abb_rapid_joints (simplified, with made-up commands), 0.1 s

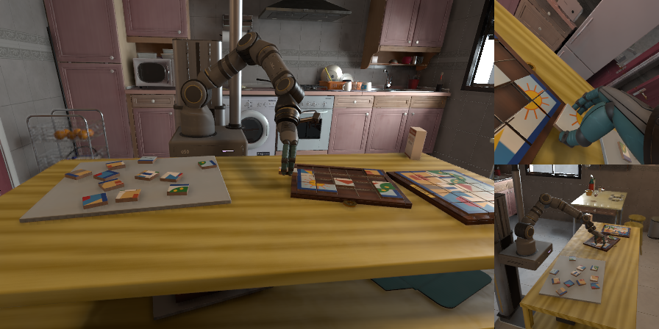R joints -80 49 -57 95 3 26 59, 532 243 871, 13 -4 -99, 95 -29 14, 41, tips 12 11 104, 18 64 105, 3 65 105. Torso joints 490. Base. Camera 1123 66 1095, -94 12 -33, 12 99 2
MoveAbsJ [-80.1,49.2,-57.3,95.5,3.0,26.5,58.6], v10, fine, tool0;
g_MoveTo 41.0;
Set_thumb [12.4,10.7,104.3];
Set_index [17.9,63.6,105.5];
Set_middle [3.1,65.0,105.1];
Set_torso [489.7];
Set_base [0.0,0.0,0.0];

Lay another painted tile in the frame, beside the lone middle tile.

MoveAbsJ [-80.0,49.1,-57.3,95.5,3.0,26.5,58.5], v300, fine, tool0;
g_MoveTo 26.0;
Set_thumb [13.0,16.2,104.1];
Set_index [17.8,59.6,104.9];
Set_middle [3.1,63.9,105.1];
Set_base [0.0,47.6,0.0];
